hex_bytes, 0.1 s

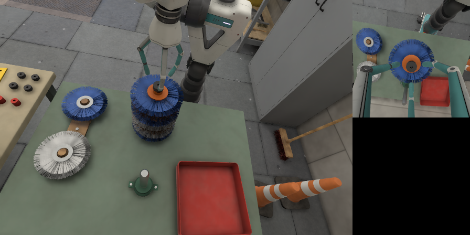R 20 436 421, 0 100 0, 91 0 -42, 73, tips 0 -43 199, 37 22 199, -37 22 199. Base. Camera 782, 15 84 52, 99 -17 0

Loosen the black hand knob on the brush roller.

8007FF868800800800A24800800800800800800800800800800800800
